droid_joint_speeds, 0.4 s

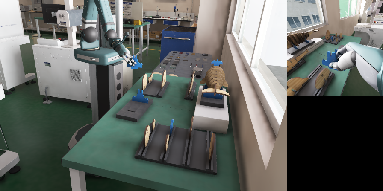R joints -70 9 144 -29 60, 189 460 188, -32 64 -70, 90 44 0, 2, tips 16 39 124, 22 56 125, 4 56 125. Torso joints 649. Base. Camera 1286 1163 541, -80 -46 -40, -51 86 3

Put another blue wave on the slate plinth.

[0.14, 0.29, -0.42, 0.11, -0.01, 1.00, 0.000, 0.000, 0.000, 0.000, 0.000, 0.000, 0.000, 0.000, 0.000, 0.000, 0.000, 0.000, 0.000]
